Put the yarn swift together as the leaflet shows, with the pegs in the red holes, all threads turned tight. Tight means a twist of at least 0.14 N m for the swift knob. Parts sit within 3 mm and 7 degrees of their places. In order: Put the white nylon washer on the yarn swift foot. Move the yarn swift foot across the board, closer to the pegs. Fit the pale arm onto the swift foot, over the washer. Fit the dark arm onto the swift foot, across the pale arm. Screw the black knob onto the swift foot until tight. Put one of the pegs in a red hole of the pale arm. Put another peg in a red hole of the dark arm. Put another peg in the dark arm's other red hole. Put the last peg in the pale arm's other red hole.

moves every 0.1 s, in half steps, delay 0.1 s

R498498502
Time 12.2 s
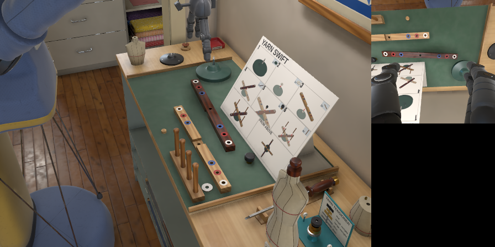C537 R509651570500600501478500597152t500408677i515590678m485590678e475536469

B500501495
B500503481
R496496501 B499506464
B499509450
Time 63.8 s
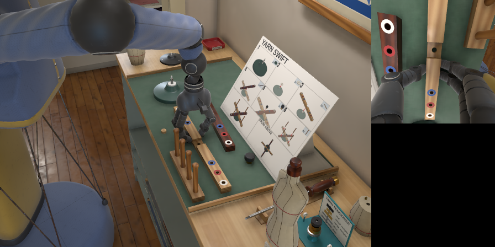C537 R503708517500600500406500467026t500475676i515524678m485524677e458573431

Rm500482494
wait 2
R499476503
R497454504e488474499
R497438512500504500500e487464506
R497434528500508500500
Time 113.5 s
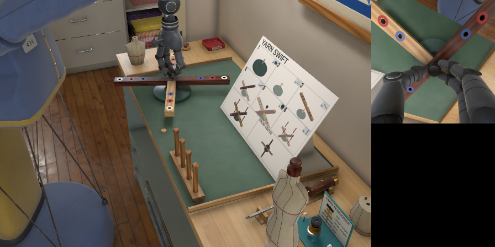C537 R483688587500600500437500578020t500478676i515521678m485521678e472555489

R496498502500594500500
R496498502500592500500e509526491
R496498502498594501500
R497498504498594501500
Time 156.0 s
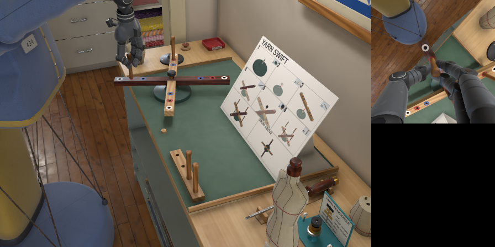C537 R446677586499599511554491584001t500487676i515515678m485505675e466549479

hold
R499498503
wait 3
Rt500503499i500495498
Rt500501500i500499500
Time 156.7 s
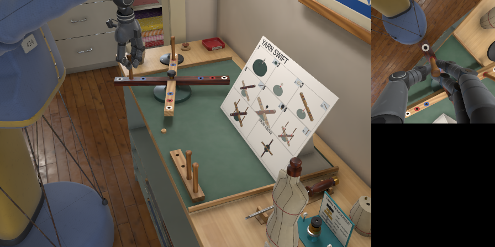C537 R446677586499599511554491584001t500487676i515515678m485505675e467550479

Rt500498500i500502500m500502500
Rt500497500i500503500m500503500
Rt500496499i500504499m500505500
Rt500496500m500508501
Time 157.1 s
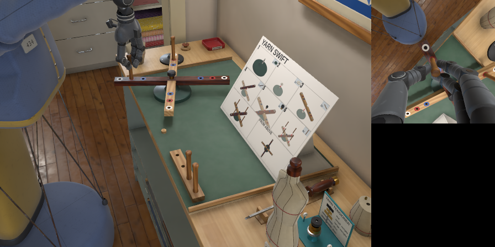C537 R446677586499599511554491584004t500485677i515517679m485506675e467550479

Ri500501500m500509502
Ri500499500m500508502
Rt500499500
Rt500499500m500503501
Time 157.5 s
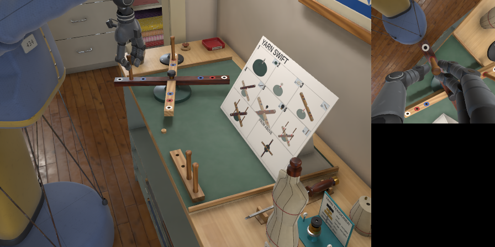C537 R446677586499599511554491584013t500481676i515520678m485515677e467550479

Rm500502501
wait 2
R497480504t500493500i500507500m500508500
R497462504
R498448501t500494500e477470480
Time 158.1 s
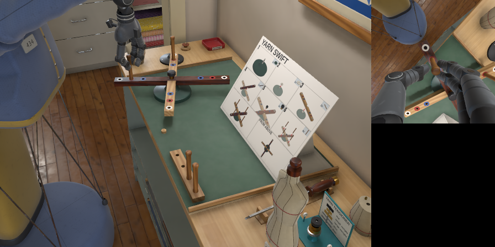C537 R446676586499599511554491584017t500479676i515520678m485519678e466549478

R498440501e472464478
R500436500500498500500e471466476
R502442495e474472472
R509456481498492501500e476480463
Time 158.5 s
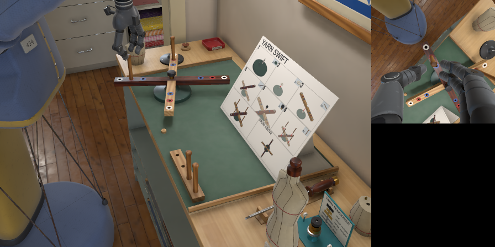C537 R446664586499599512553491584029t500473676i515525678m485526678e460541474

R519474460497484499500e477490451
R532492432496474497500t500503499i500497499m500497499e478502433
R539504409495466498500t500502500i500498500m500498500e475508419
R545510397495462498500t500502499i500498499e469510415
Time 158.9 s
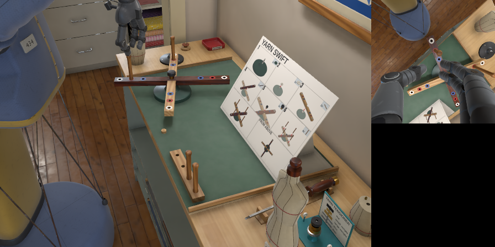C537 R450658577499599510543491590029t500474676i515525678m485525678e455538464

R547512397494460496500t500505499i500496499m500496499e467510419
R548510394494458496500t500500501i500500501m500499500e466512421
R550510393492458497500t500499501i500501501e465512424
R550510393494460496500e462514427
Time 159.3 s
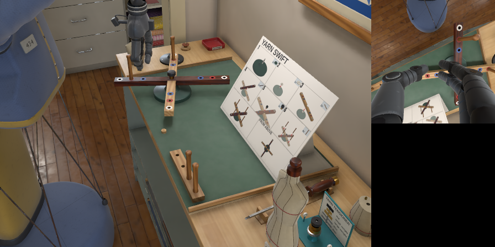C537 R461660553498600506513494599022t500478676i515522677m485522677e447541445

R547512392494460496500m500501500e459516426
R547510392495460498500e461518430
R549510391495458498500e462520432
R550510393497458499500e460520437
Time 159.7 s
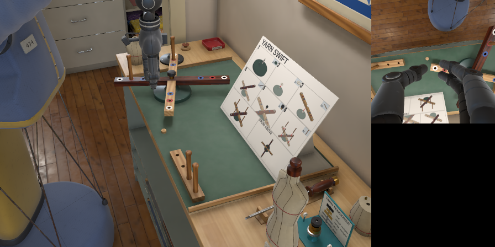C537 R472663528497600503482496598025t500475677i515524678m485523678e438544428

R550510393497460499500e460520442
R550510393497460499500e464522446
R551510390498458501500e466520452
R551510390498460501500e470520459
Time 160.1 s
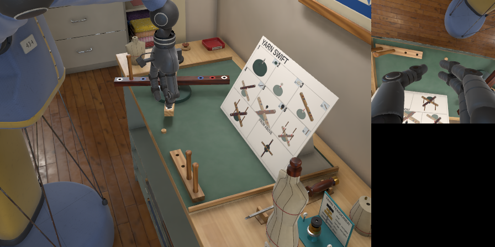C537 R483666504497600502453496588025t500475677i515524678m485523678e430549415

R550508395498460501500e473518466
R547508401498462501500e479514474
R543508407498466501500e484510479
R534508427498472501500e491510486
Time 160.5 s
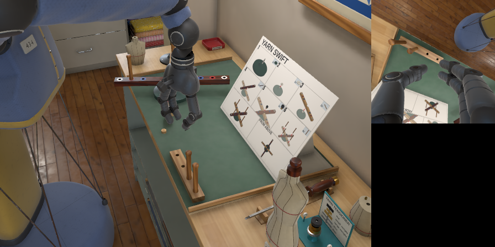C537 R492668483494600502431495572025t500475677i515524678m485523678e423553407

R526512446498478501500e498510492
R514520469497488499500
R506526489497494499500
R501518497
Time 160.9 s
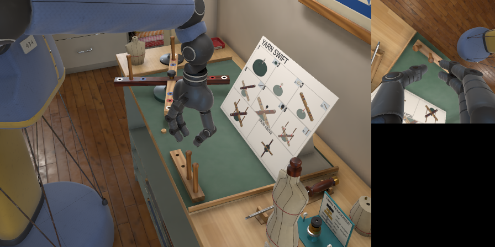C537 R499672468493600501418493557025t500475677i515524678m485523678e422555405

R501504502499500498500
R497498504
hold
hold
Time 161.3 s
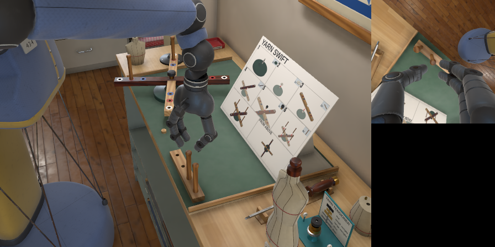C537 R500675467493600500417494556025t500475677i515524678m485523678e423556404

hold
hold
R498518501
R498540501
R498556501e518528496
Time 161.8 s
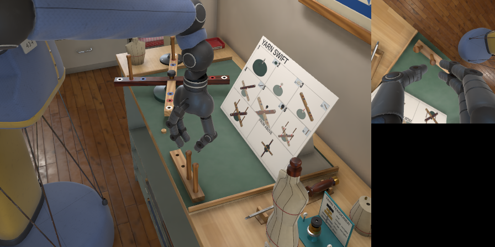C537 R500677467493600500418494556025t500475677i515524678m485523678e423557404

R499558503t500504500i500496500m500497500
R497544504t500502499i500498499m500499500
R496526502t500505498i500495498m500497499
R496510502t500501500i500499500m500501500
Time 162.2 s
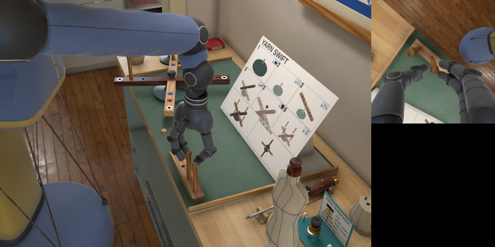C537 R500689467493600500418494556021t500478676i515522678m485522678e427562404

Rt500503500i500498500m500498500
R499496503t500505499i500496499m500496499
Rt500500501i500499501m500498501
Rt500500501i500499500m500500501
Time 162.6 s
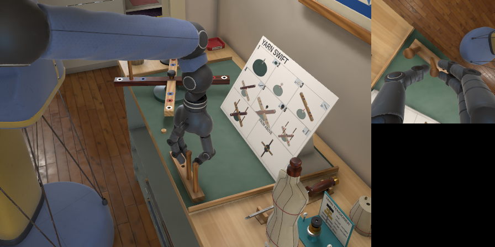C537 R500691467493600500418494556016t500481676i515519677m485520677e427563403

Rt500497501i500502501m500501501
Rt500504500i500496500m500495500
hold
Rm500495500
Rt500504500i500495500m500495500
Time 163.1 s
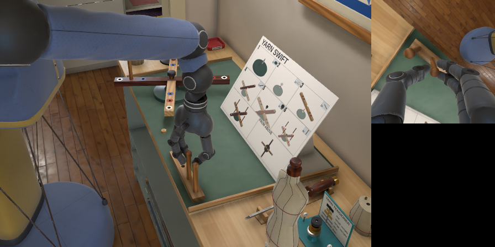C537 R500691467493600500418494556011t500483676i515516678m485517678e427563403

Rt500499500i500501500m500495500
Ri500501500m500495500
Rm500495500
R499498503t500501500i500499500m500499500
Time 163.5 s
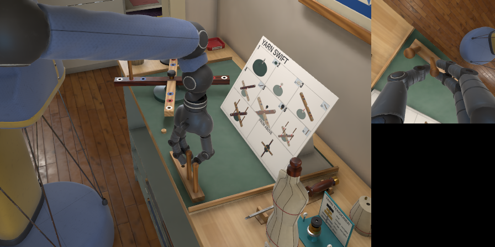C537 R500691467493600500418494556007t500484677i515516678m485512678e427563403

Rt500504499i500496499m500499499
Rt500508498i500494498m500497498
Rt500508497i500493498m500495498
Rm500496498
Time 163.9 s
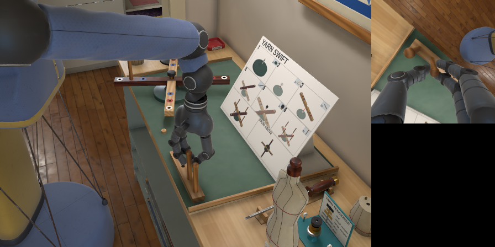C537 R500691467493600500418494556004t500485676i515515678m485509677e427564403

Ri500492497m500497499
Rt500506498
Ri500491497
hold
hold
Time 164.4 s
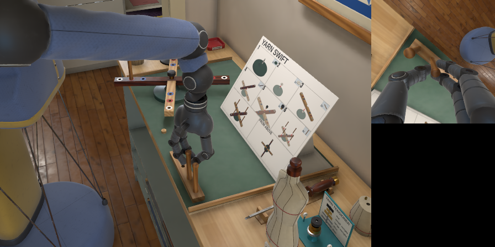C537 R500691467493600500418494556001t500487676i515515678m485504676e427564403

R498476501
R499456503
R500442513e491472509
R502440528
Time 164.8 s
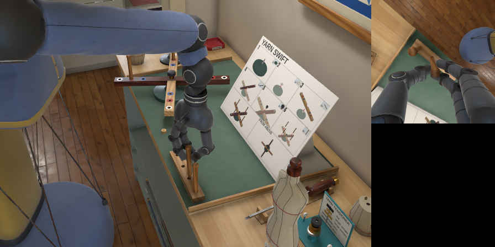C537 R500685467494600501418494556000t500487676i515515678m485504676e426562403

R510450555499500498500
R516468581
R520478605499500498500e552480560
R522480618500500496500e556480569
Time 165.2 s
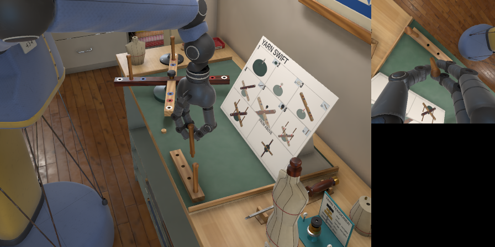C537 R503676481495600500417495556000t500487676i515515678m485504676e430555410

R521478625500500496500e557484571
R520478623e556488573
R520478623501500497500e556490578
R522478622e553490581
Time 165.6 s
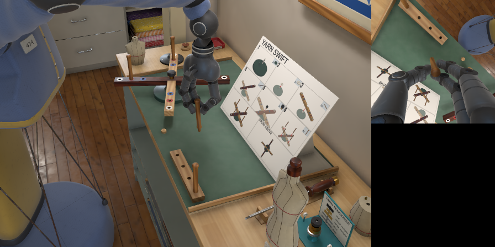C537 R508672508497600499417498556000t500487676i515515678m485504676e442550427

R523478621e552492584
R522480624e550496589
R522478624503500501500e547498593
R522478622e545500596
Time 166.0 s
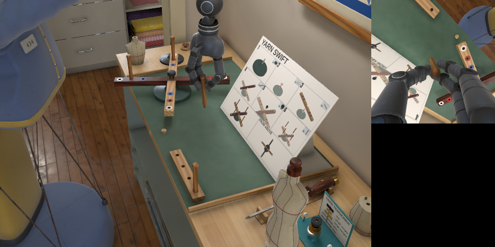C537 R513668531497600499417498556000t500487676i515515678m485504676e454547447

R522478622502500504500e543502601
R522480624503500505500e541504607
R522480622503500505500
R521478620500500504500
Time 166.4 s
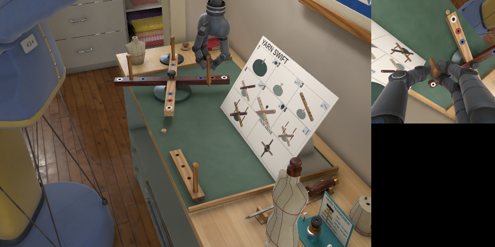C537 R518664558494600500418495556000t500487676i515515678m485504676e463546471

R520480610500500504500
R516486596502500504500
R512496574e513514571
R508510549501500502500e510514550
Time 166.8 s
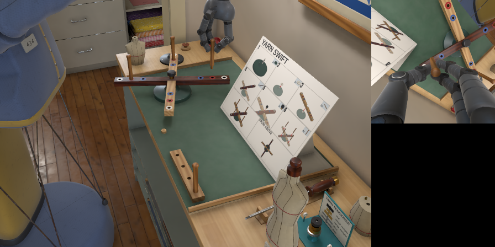C537 R523660584489599501418491556000t500487676i515515678m485504676e468548494

R502524528
R501532511
R499524503
R498508501
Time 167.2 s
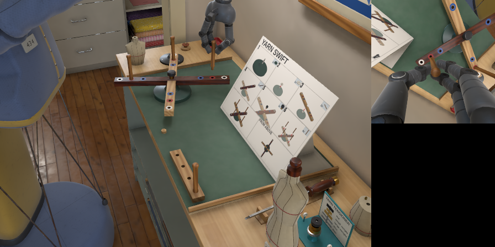C537 R524665589488599501418490556000t500487676i515515678m485504676e470551501

hold
hold
hold
hold
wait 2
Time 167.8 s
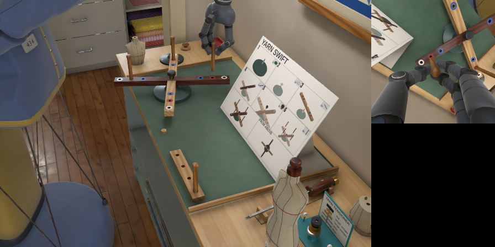C537 R524666589489599501418490556000t500487676i515515678m485504676e471552501

hold
R498510501
R498524501
R499526503
R499522503
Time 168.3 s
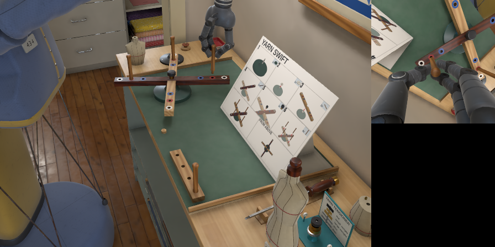C537 R524670589489599501418490556000t500487676i515515678m485504676e472554500

R499516503
R498510501
R498506501
R496508502
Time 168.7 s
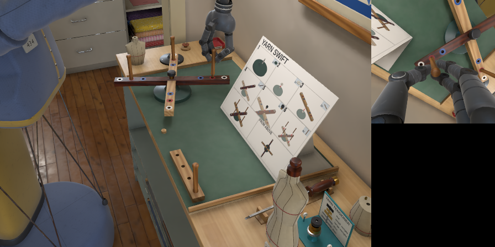C537 R524673589489599501418490556000t500487676i515515678m485504676e473556500

R497506504
R499502503
hold
hold
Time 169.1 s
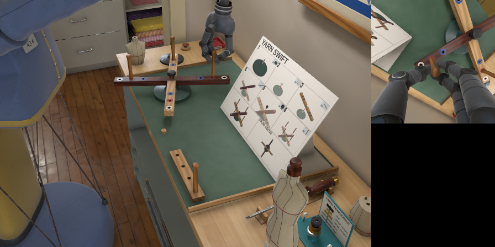C537 R524675589489599501418490556000t500487676i515515678m485504676e474557500

Ri500490496
hold
hold
R496502502
R496506502
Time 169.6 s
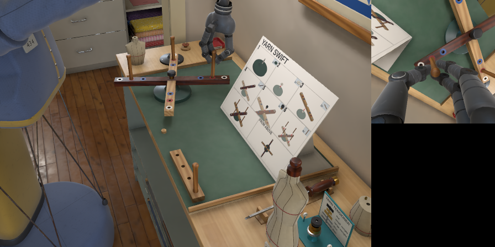C537 R524675589489599501418490556000t500487676i515515678m485504676e474557500

R499508503
R499508503
R499506503
hold
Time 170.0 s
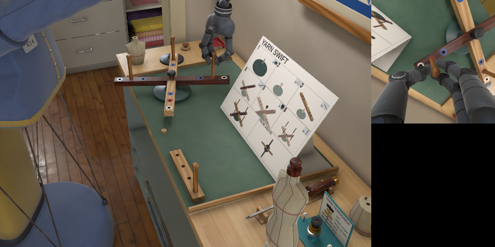C537 R524677589489599501418490556000t500487676i515515678m485504676e474559500

hold
R496498502
hold
hold
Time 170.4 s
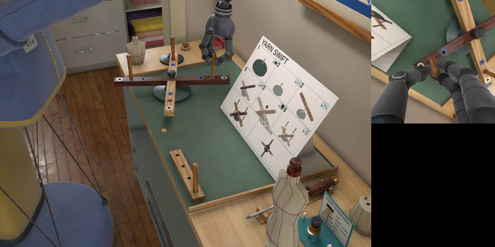C537 R524677589489599501418490556000t500487676i515515678m485504676e474559500

hold
Rt500503499i500495498
Rt500501500i500499500
Rt500499500i500501500m500502500
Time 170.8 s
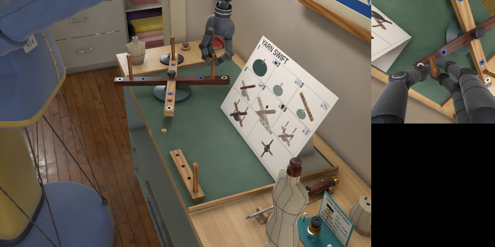C537 R524677589489599501418490556001t500487676i515516678m485504676e474559500

Rt500497500i500502500m500503500
Rt500496499i500503499m500505500
Rt500496499i500504499m500505500
Rt500497500i500503500m500506501
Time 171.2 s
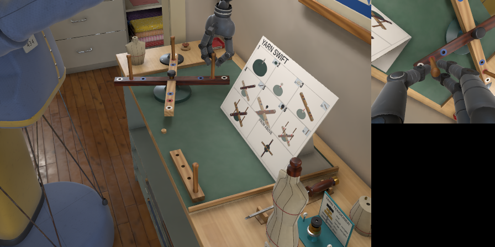C537 R524677589489599501418490556007t500483676i515518678m485508676e474559500

Ri500500501m500508502
Rt500499501i500499500m500507502
Rt500499501i500498500m500506502
hold
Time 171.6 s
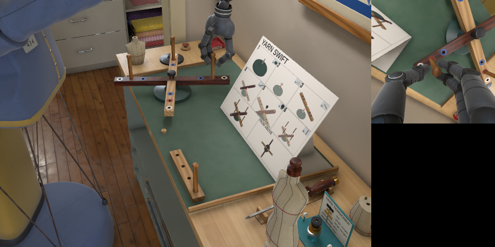C537 R524677589489599501418490556014t500481676i515519678m485515677e474559500

hold
R498478501t500493500i500507500m500508500
R498458501m500508500
R499444503e485470507
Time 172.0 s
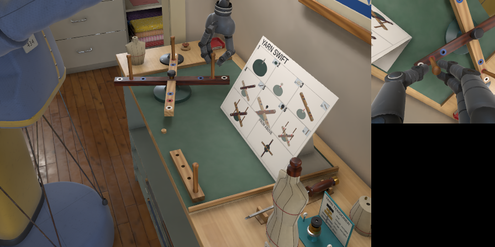C537 R524674588489599501418490556021t500477677i515521678m485521678e474558500

R497438504e483466510
R497436499t500499500e483468506
R497442493e482470499
R494458472499500498500
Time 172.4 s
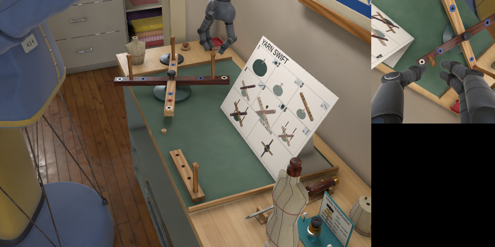C537 R524661588489599501418490556029t500473677i515526678m485525678e470550500

R489476448t500501500
R486492418500500496500t500504499i500497499m500497499
R482506396500500496500t500502500i500498500m500498500
R480510381499500494500t500503499i500498499m500497499e477496394
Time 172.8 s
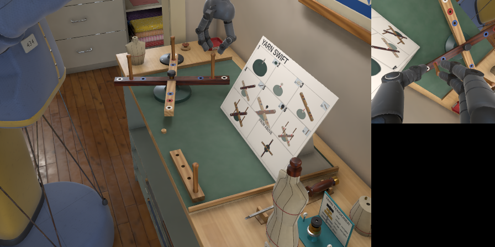C537 R522658574492600501418493556027t500475676i515525678m485524678e466546489

R479510380t500499500i500499500m500500501e469494395
R480508381498498496500e468498398
R480510381497498495500e465504397
R479510380e460504400
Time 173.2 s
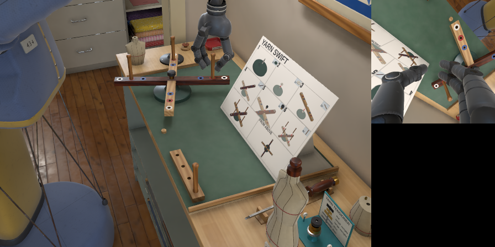C537 R518661547496600501417496556026t500475676i515523678m485524679e459544464

R479510380499500498500e457506403
R480508381499500498500m500500499e455508408
R481510379e454512411
R480510381e453514418
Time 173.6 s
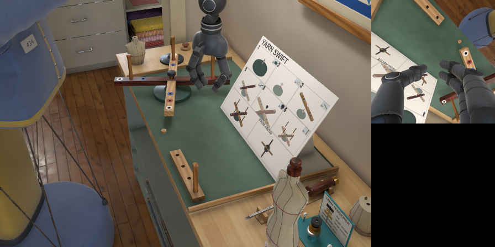C537 R514663520498600501417498556026t500475676i515523678m485524678e449545441

R482508380e449516420
R480510381e449518424
R481510379497500504500e449518429
R481508379e450518435
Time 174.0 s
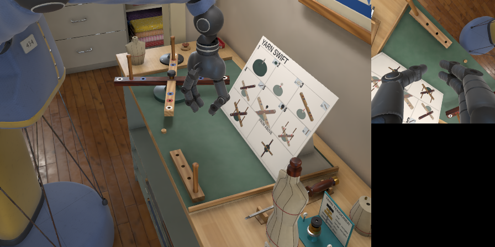C537 R511666496498600501417498556026t500475676i515523678m485524678e437548423

R480508381497500504500e449520438
R480508386497500504500e452520445
R483508393497500504500e458518451
R487508416499500503500e468516464
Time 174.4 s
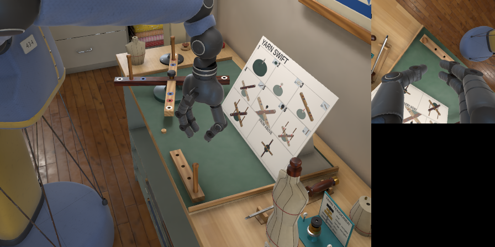C537 R506669469495600501417496556026t500475676i515523678m485524678e425552408

R488512437499500503500
R493520466
R496524486
R499518498
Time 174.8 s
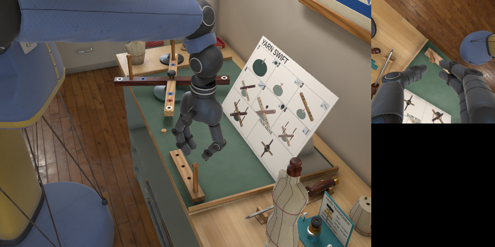C537 R504673454494600501417494555026t500475676i515523678m485524678e419555402

R498506501
hold
hold
hold
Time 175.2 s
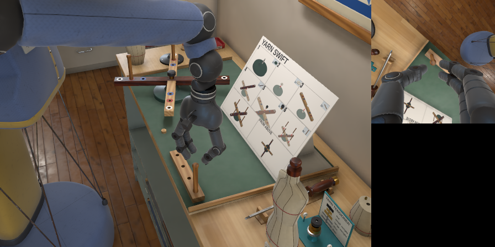C537 R504675454494600500417495555026t500475676i515523678m485524678e419557401

hold
R497518504
R496540502
R496554502e519528498
R499558503t500503500i500497500m500497500
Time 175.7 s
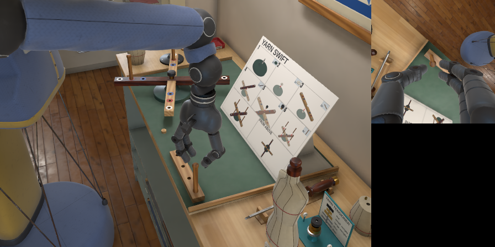C537 R504680454493600500417494555026t500475676i515523678m485524678e421559401

R497546504t500502500i500499500m500499500
R496528502t500505498i500497499m500497499e508532489
R496510502t500499500i500501500m500501500e505524491
Rt500502500i500498500m500498500e505514496
